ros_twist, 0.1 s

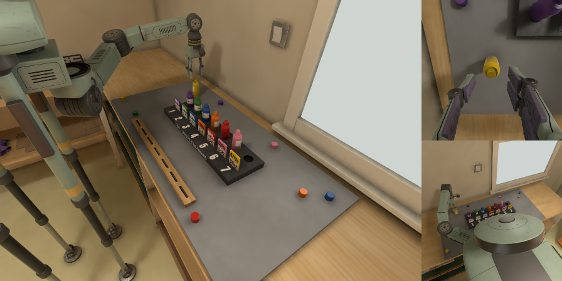R 786 191 149, 0 0 -100, -100 0 0, 52. Base. Camera 242 -784 606, 43 64 -64, 84 -54 2

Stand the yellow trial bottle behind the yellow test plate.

twist: {linear: {x: 0.000, y: 0.002, z: -0.061}, angular: {x: 0.00, y: 0.00, z: 0.00}}
gripper: {position: 0.052}
cmd_vel: {linear: {x: 0.000, y: 0.000}, angular: {z: 0.00}}
